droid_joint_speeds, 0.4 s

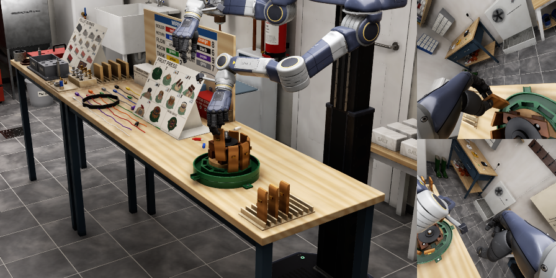R joints 62 91 -72 103 88 -71 11, 500 -213 433, 0 0 -100, 86 50 0, 28, tips 15 17 125, 15 77 125, 6 44 74, -10 40 66, -21 39 60. L joints -6 68 -89 70 36 -101 106, 502 -27 210, -6 9 -99, -84 -55 0, 7, tips 15 -36 124, 24 -58 125, 7 -58 125, -10 -42 56, -22 -41 51. Torso joints 787. Base. Camera 1618 1647 979, -50 -78 -37, -84 54 -1

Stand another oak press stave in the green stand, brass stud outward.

[0.00, 0.01, 0.00, 0.00, 0.00, 0.00, 0.00, 0.71, 0.000, 0.000, 0.000, 0.000, 0.000, 0.000, 0.000, 0.000, 0.000, 0.000, 0.000, 0.000, 0.000, 0.000, 0.000, -0.21, -0.09, -0.02, -0.30, -0.04, 0.12, 0.10, 1.00, 0.000, 0.000, 0.000, 0.000, 0.000, 0.000, 0.000, 0.000, 0.000, 0.000, 0.000, 0.000, 0.000, 0.000, 0.000, -0.002, 0.000, 0.000, 0.000]
